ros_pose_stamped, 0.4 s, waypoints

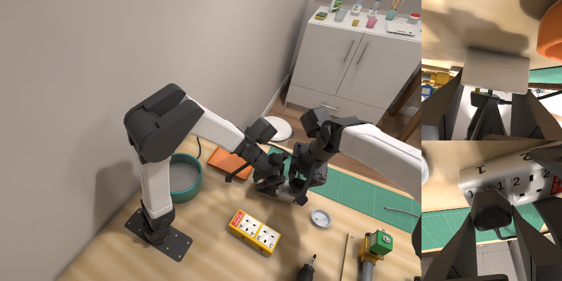R 378 2 860, 25 14 -96, -18 98 9, 49. L 355 68 822, 16 -74 -65, 98 21 1, 60. Camera -90 40 1447, 60 35 -72, 50 -87 0
right_pose: {position: {x: 0.3775, y: 0.0015, z: 0.8600}, orientation: {x: -0.085, y: 0.986, z: 0.059, w: 0.131}}
right_gripper: {position: 0.0489}
left_pose: {position: {x: 0.3549, y: 0.0680, z: 0.8219}, orientation: {x: 0.571, y: 0.707, z: -0.259, w: 0.325}}
left_gripper: {position: 0.0596}

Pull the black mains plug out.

right_pose: {position: {x: 0.4207, y: 0.0050, z: 0.9226}, orientation: {x: -0.073, y: 0.960, z: 0.041, w: 0.269}}
right_gripper: {position: 0.0389}
left_pose: {position: {x: 0.3555, y: 0.0683, z: 0.8219}, orientation: {x: 0.569, y: 0.710, z: -0.259, w: 0.325}}
left_gripper: {position: 0.0496}
